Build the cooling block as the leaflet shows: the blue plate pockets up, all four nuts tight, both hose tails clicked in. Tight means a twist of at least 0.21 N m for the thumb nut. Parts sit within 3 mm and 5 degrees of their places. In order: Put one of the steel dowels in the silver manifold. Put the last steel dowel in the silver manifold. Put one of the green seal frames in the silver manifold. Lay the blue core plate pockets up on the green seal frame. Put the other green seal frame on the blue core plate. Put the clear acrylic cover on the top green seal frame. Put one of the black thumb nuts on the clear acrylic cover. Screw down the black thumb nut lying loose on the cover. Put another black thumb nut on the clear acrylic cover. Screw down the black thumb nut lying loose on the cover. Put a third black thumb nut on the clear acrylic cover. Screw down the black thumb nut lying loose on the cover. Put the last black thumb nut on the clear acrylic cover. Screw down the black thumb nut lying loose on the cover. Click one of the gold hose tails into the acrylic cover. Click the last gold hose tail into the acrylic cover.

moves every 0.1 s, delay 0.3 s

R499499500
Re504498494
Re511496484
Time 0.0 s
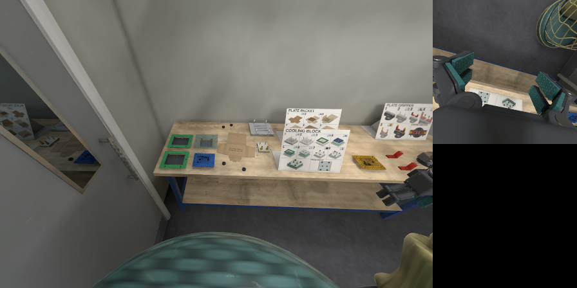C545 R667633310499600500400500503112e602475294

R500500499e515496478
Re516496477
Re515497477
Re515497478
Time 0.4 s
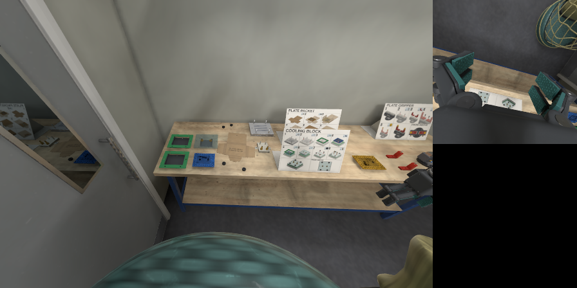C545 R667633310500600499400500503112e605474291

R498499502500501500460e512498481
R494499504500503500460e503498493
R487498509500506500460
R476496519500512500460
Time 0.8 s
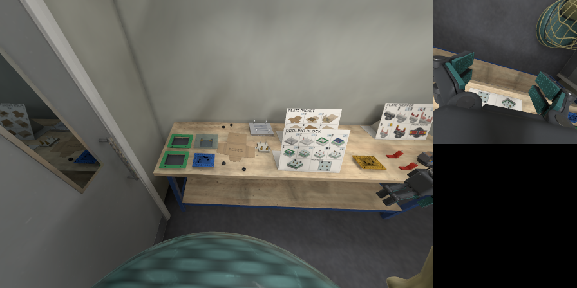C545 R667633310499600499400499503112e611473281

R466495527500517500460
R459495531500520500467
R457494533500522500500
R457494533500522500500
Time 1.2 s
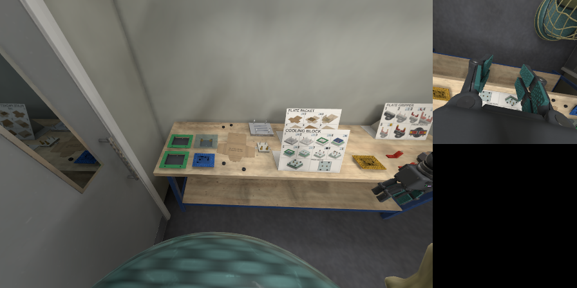C544 R659632316499600500401499516051e608471283

R456494534501523500500
R455495535501523501500
R456494534501522501500e446505525
R457494534501522500500e443507524
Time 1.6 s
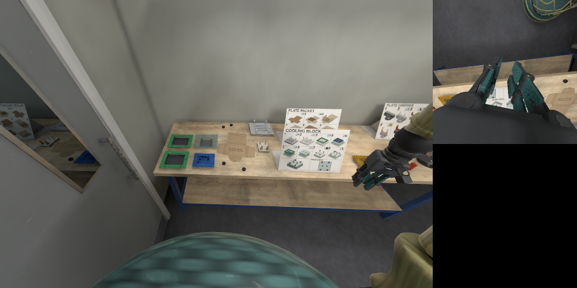C544 R642630330500600499412501547024e589470296

R456494534500523500500
R456494535500523501500
R456494535501523501500
R458494534501522501500
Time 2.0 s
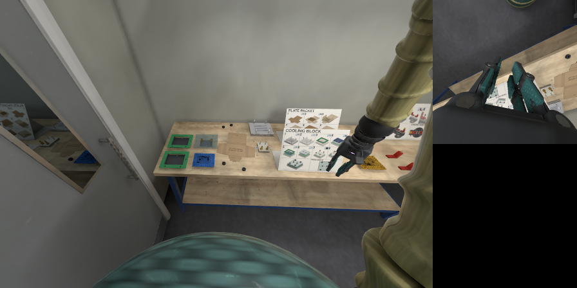C545 R623628344501600500433501574024e564472307

R457494534501522501500e454512506
R458495533501522501500e471504499
R462495530501520500500e488498494
R470495524500516500500e498495493
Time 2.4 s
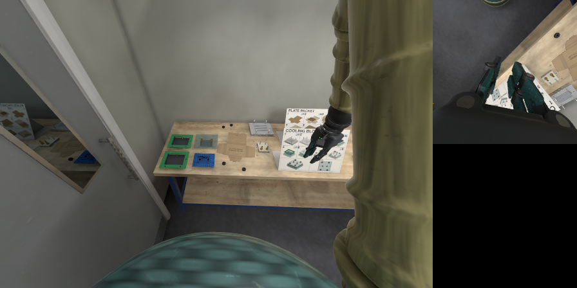C545 R604626359500600500461500592024e539478314

R477496519500512501500e503495494
R485497513501508501500e505496496
R491498508501505501500e504497498
R496499503e503498499
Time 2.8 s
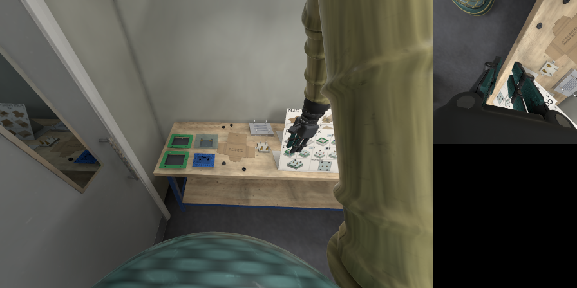C544 R589624371501600499488501599024e530479313

Re502499499
R500500500
hold
Re502499499
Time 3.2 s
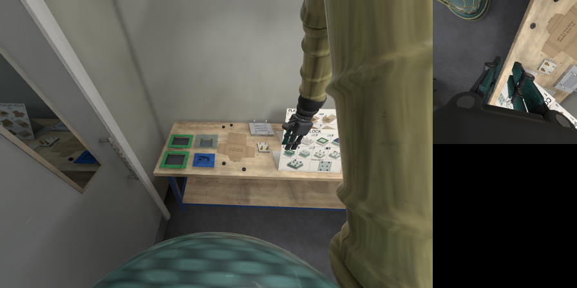C545 R585624374500600500494500600024e530478312

Re509496498
Re513494496
hold
hold
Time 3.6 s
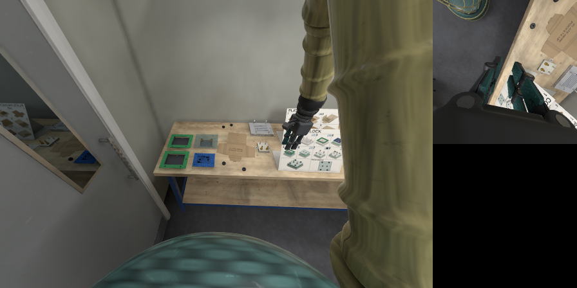C545 R585623374500600500494500600024e531478312

hold
hold
B500500496
B500500487
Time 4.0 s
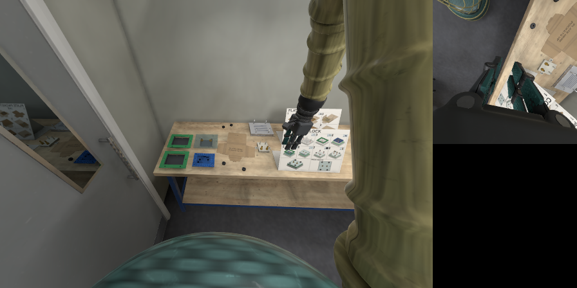C545 R585623374500600500494500600024e534476311

B500500476
R501500499500501500500 B500500465
B500500454
R501500499 B500500445
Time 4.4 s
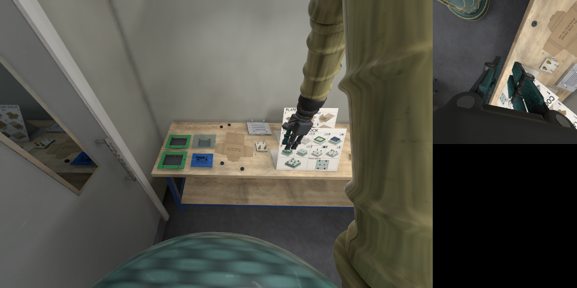C545 R585623374500600500494500600024e534476311

B500500437
R501499499 B500500430
R501499498 B500500426
B500500423
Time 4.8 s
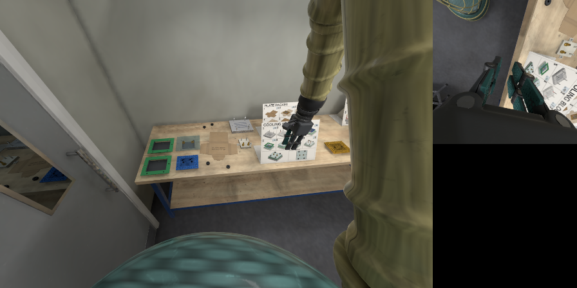C545 R586623374500600500495500600024e532477312

B500500420
B500500422
B500500424
B500500427
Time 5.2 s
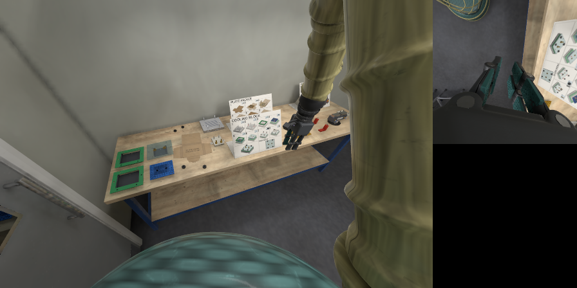C545 R586623374500600500495500600024e531476312

B500500435
B500500442
B500500449
R498500501 B500500460
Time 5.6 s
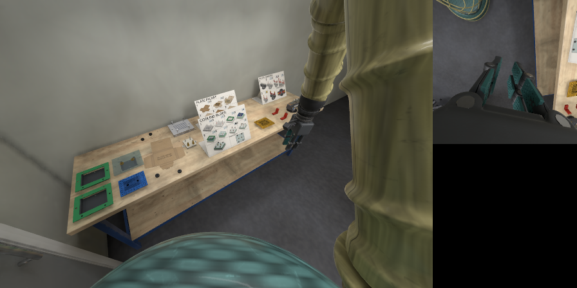C544 R586623374500600500495500600024e532476312

B500500471
B500500482
B501500493
R498500501 B506500499
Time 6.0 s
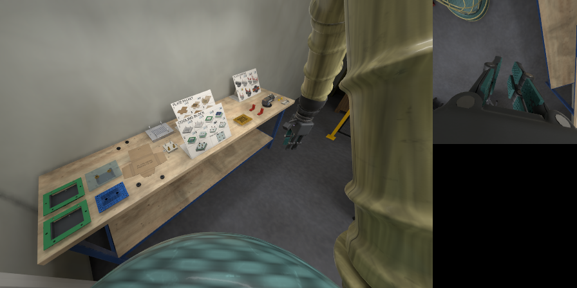C544 R586623374500600500495500600024e533476312

B515500500
B526500500
B535500501
R500501503 B544500501
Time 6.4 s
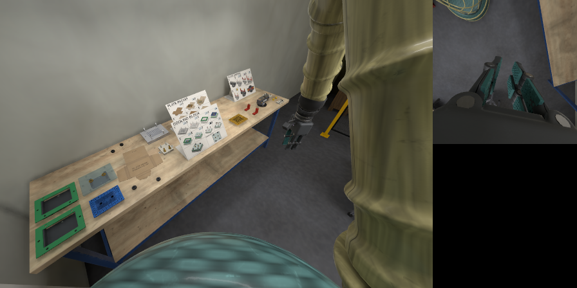C544 R585623374500600500495500600024e534477311

B551500500
B557500500
B559500500
B561500500
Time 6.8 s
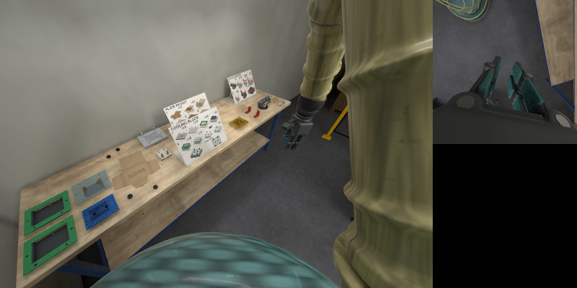C544 R585623374500600500495500600024e534477309

B560500500
B558500500
B554500500
B547500500
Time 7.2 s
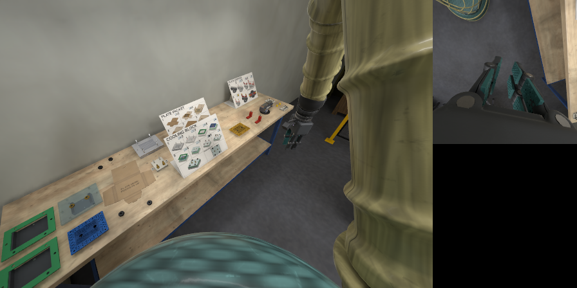C545 R585623374500600500495500600024e534476307

B540500500
B531500500
B520500500
B509500500
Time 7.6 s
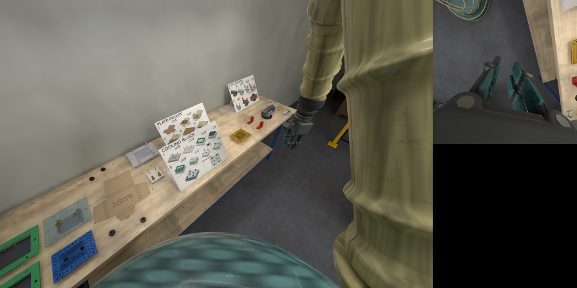C545 R585624374500600500495500600024e534476308

B503500503
B500500509
B499500517
B499500525
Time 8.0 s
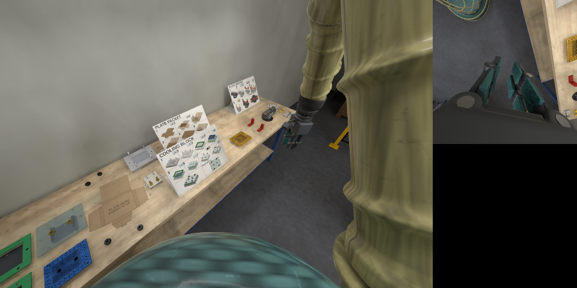C545 R585624374500600500495500600024e534476310

R498500501 B500500533
R498500500 B500500540
B499500548
R499500500500499500500 B499500554
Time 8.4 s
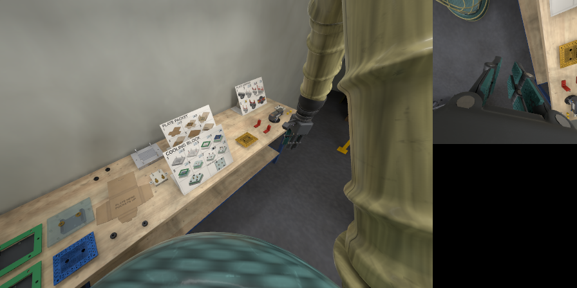C545 R585623374500600500495500600024e535476310

R499499500 B500500560
B500500565
R498500501 B500500570
B500500574
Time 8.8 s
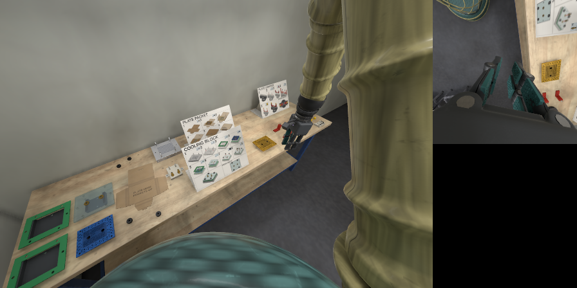C544 R585623374500600500494500600024e536477310

B500500578
B500500580
B500500583
B500500583
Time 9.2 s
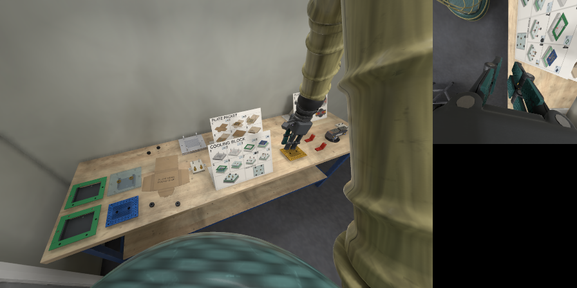C545 R585623374500600500494500600024e536477310

B500500583
B500500584
B500500583
B500500580
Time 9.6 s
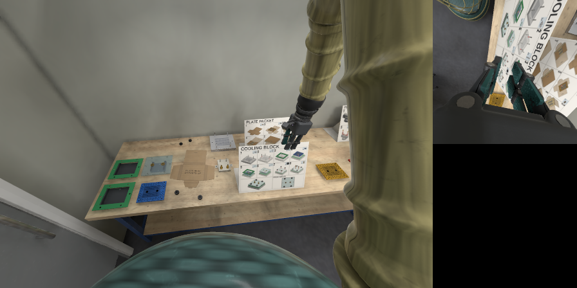C545 R585623374500600500494500600024e537477310

B500500578
B500500575
B500500570
B500500566
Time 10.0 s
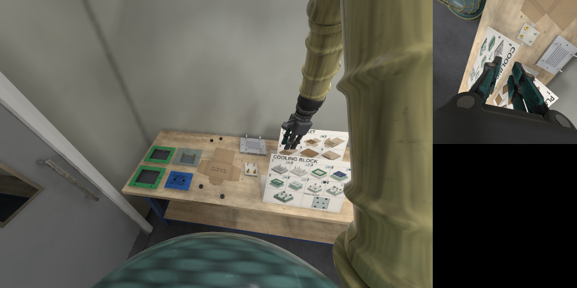C545 R585623374500600500494500600024e536477310

B500500560
B500500554
B500500548
R501500499 B500500541
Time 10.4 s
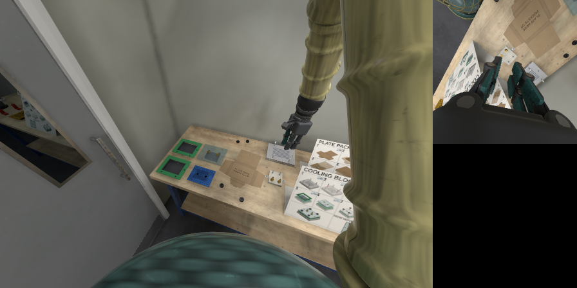C545 R585623374500600500494500600024e536477310

B500500534
B500500526
R501499499 B500500519
B500500511
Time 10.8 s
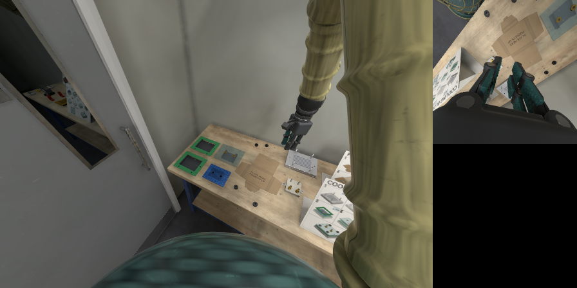C545 R585623374500600500494500600024e535477311

R501500499
R501500499
hold
hold
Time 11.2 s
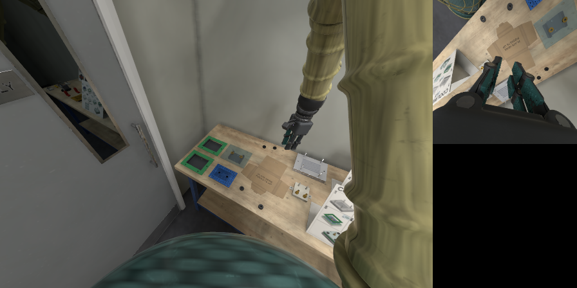C545 R585623374500600500494500600024e534476311

hold
hold
R500502500
R500506500e500506500
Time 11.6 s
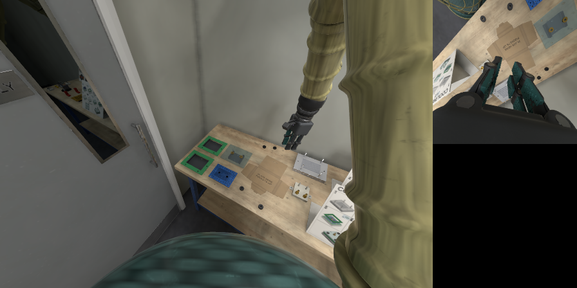C545 R585623374500600500494500600024e534476311

R500510500e499511499
R499514500e499516499
R499518500e500518500
R500523499e501521502
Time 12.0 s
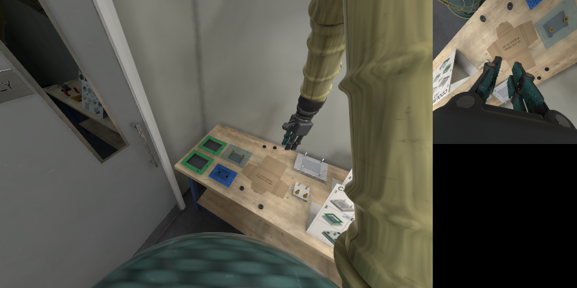C544 R585624374500600500494500600024e534476311

R500526500e502522503
R500523500e502521502
R500520500e500520500
R500519499e500520499
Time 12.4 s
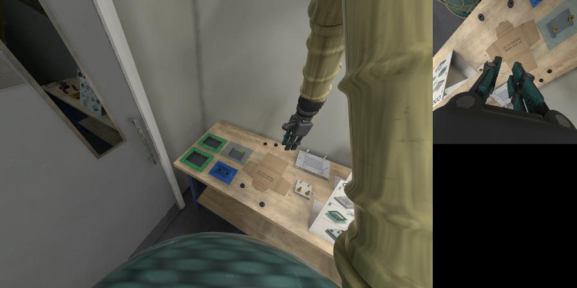C544 R585625374500600500494500600024e535476312

R499520499e500521500
R499519500e499520500
R500519501e499520500
R500520500e500521500
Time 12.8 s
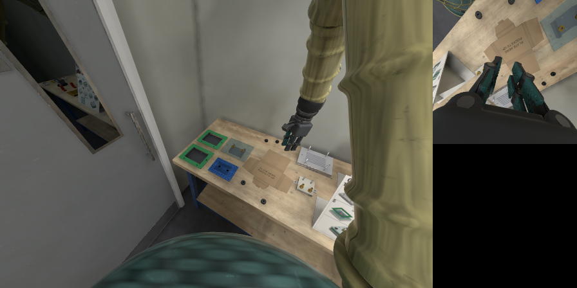C544 R586625374500600500494500600024e535476312

R500522499e501521500
R500520500e500521500
R500520500e500521500
R499520500e500520499
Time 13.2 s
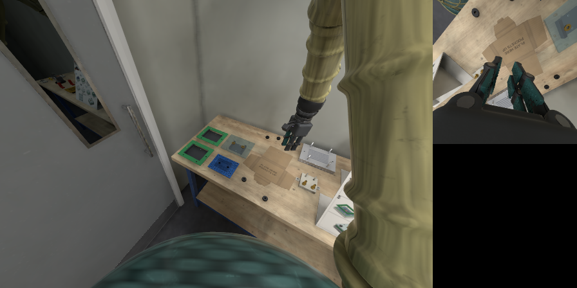C545 R585625374500600500494500600024e535476312

R499521499e500521500
R500521500e500521500
R500521500e500521500
R500520500e500521500
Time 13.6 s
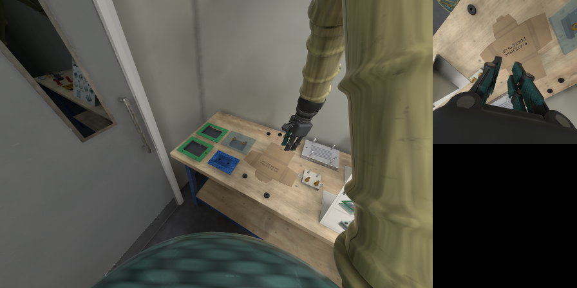C545 R585625374500600500494500600024e535476312

R499519500e499520499
R499520500e500520500
R500520500e500520500
R500520500e500520500
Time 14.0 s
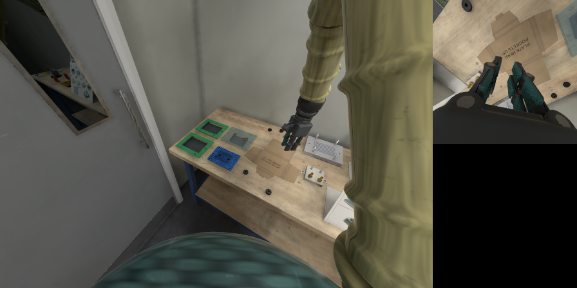C545 R585625374500600500494500600024e535476312

R500520500e500521500
R500519499e499520499
R500516499e498519497
R499511500e498515496
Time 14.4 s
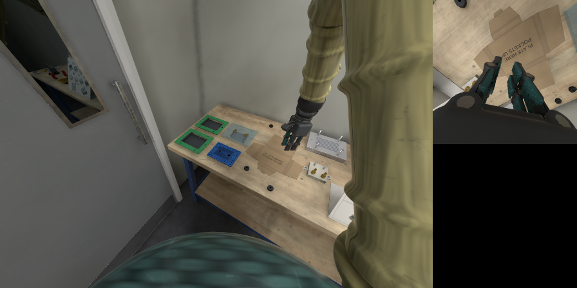C545 R585625374500600500494500600024e535476312

R499507500e499509498
hold
hold
hold
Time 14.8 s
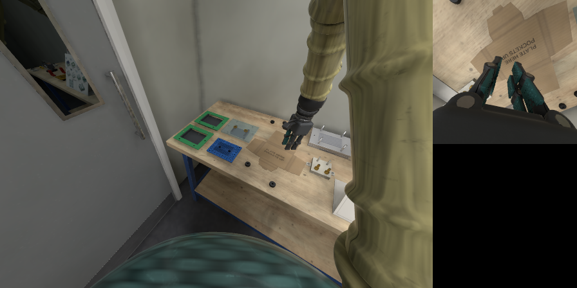C545 R585623374500600500494500600024e534476311

hold
R506500499500502500500
R513500497500504500500
R524501494500507500500
R535501492500511500500
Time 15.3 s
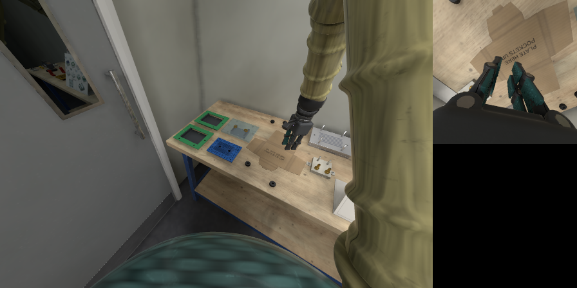C545 R585623374500600500494500600024e534476311

R544501490500514500500
R548501489500515500500
R550501488500516500500
R550501489500516499500
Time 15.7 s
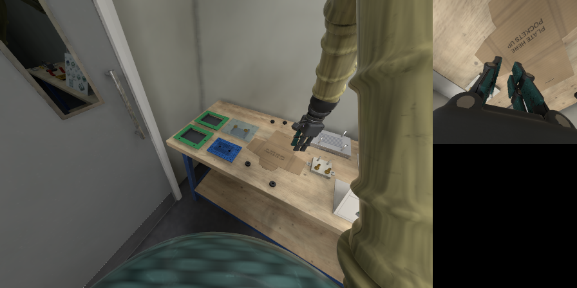C545 R598624371500600500507500600024e540477313

R549501489500515499500
R548501489500515499500
R546500489500515500500e522510510
R542501490500513500500
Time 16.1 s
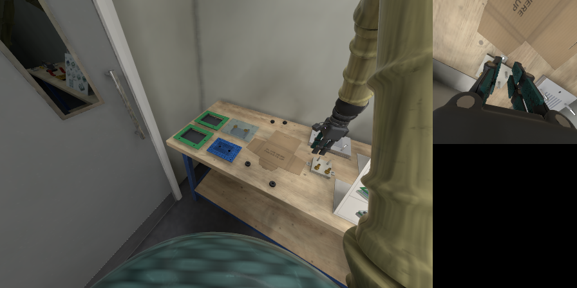C544 R619624367499600500531500595024e551479316

R530506494500509499500
R518511496500506499500
R508512498
R502509499
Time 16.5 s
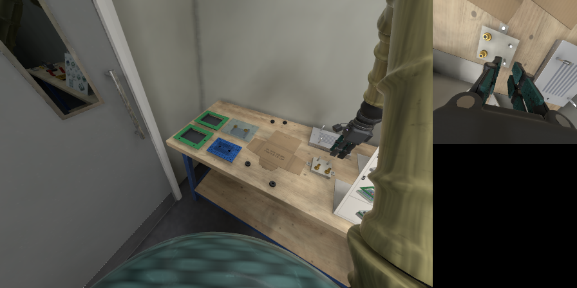C545 R639625362499600500549500587024e562482320

R499505500
hold
hold
hold
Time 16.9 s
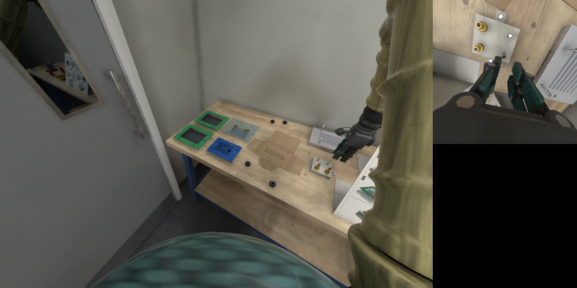C545 R642629361500600500553500585024e567485322

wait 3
R499499500
hold
hold
R499500500
hold
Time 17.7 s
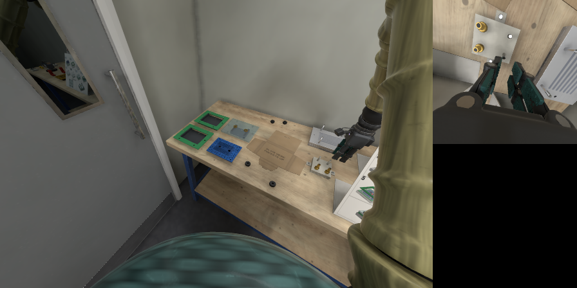C545 R642629362500600500553500585024e567485323

hold
R498502498
R496506496
R496513496500501500500
R497518497
R498519499
R499517500
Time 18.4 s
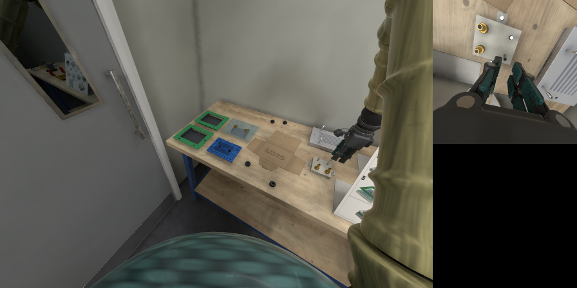C545 R641631361500600500553500585024e567485323

R499512500
R499507499
R500503499
hold
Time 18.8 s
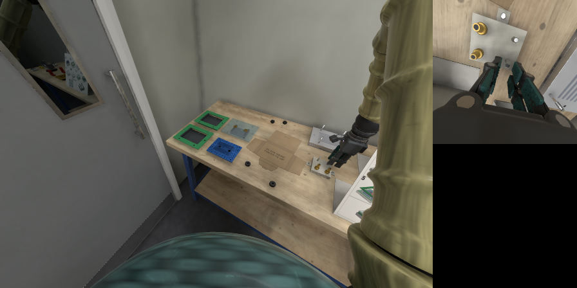C545 R640638360500600500553500585024e570489325

hold
R499499500500500500476
hold
hold
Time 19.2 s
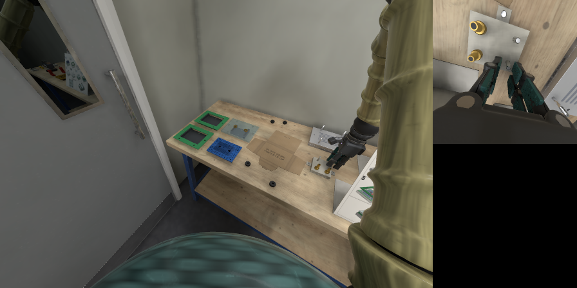C545 R640641360500600500553500585024e572489326

R500500500
hold
hold
R499494500
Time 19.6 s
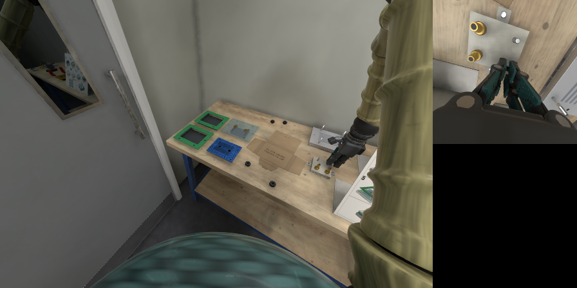C545 R640640360500600500553500585007e571489326

R500486500
R500475500
R502466502500499500500
R510460509500498500500
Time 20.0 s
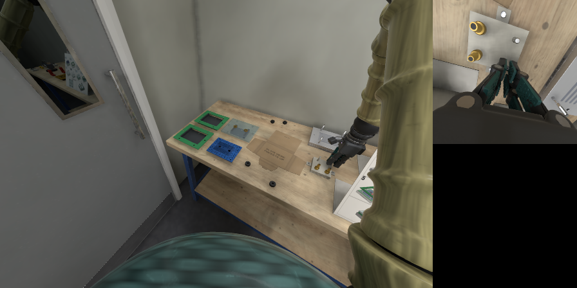C545 R640640360500600500553500585007e571489325

R519461517499496500500
R529473526499493500500
R537486532500492500500
R541495536500491500500
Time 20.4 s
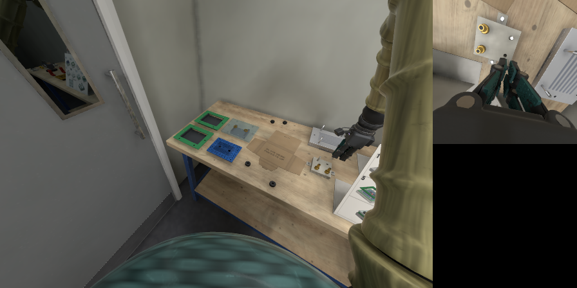C544 R642626362500600500552500585007e567484321

R541500536500491499500
R540501535501491499500e531525515
R539500534501491499500
R539500532501488500500
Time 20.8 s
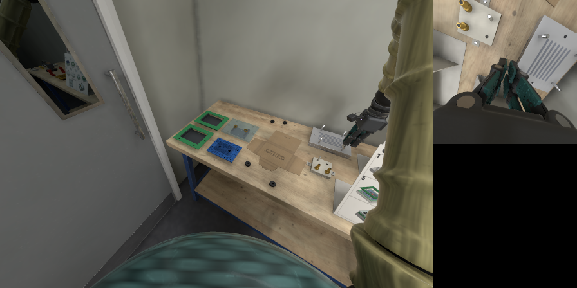C544 R656618375499600499542501591007e575488324

R537500529501485500500
R529501518501483499500
R519501508501482499500
R511506501501483499500
